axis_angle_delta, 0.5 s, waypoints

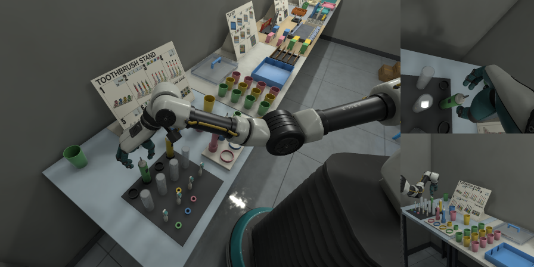R 710 -107 142, 0 0 -100, 87 49 0, 44, tips 15 17 125, 24 77 125, 6 77 125, -10 40 66, -21 40 59. Base. Camera 544 195 643, -2 -65 -76, -100 -6 8

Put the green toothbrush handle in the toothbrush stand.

position: 0.0 0.0 -3.5; rotation: 0.10 -0.92 -0.39 0.1; gripper: 4.4; thumb: 0.0 0.0 0.0; ring: 0.0 0.0 -0.1; little: 0.0 0.0 0.0
base: 0.0 0.0 0.0
